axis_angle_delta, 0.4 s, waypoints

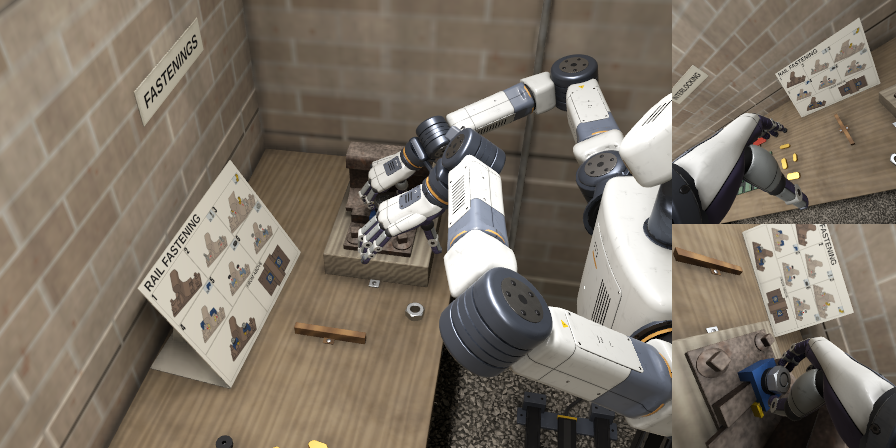R 480 -484 157, 9 -32 -94, 95 30 -1, 46, tips 15 16 124, 23 77 125, 6 77 125, -10 41 65, -21 39 59. L 446 -69 399, 0 0 -100, -100 0 0, 96, tips 15 12 123, 21 -106 124, 4 -106 125, -13 -107 122, -28 -104 102. Base. Camera 458 796 1223, 8 -74 -66, -100 -6 -6

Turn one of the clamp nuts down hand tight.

right position: 0.1 0.1 0.1; rotation: 0.00 -0.06 1.00 11.3; gripper: 2.0; thumb: 0.2 2.1 -0.4; index: -0.1 -1.1 -0.2; middle: 0.0 -1.0 -0.2; ring: 0.0 0.0 -0.2; little: 0.0 0.1 -0.1
left position: 0.1 0.0 0.0
